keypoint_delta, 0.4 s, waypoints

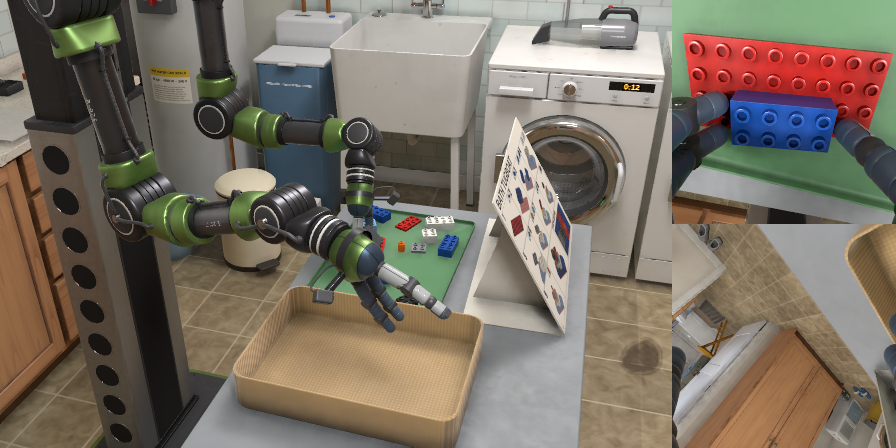R 88 618 838, 68 69 -23, -38 60 70, 126, tips 0 -75 146, 12 74 147, -12 74 147. L 27 844 1413, 1 100 2, -16 2 -99, 69, tips 0 42 145, 12 -43 146, -12 -44 146. Base. Camera 1676, -2 49 87, 100 3 0

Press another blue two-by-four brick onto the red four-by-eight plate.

R500500500t500500500i500500500m500500500 L514460550527499493473500504t500504501i500499500m500499500 B500500500
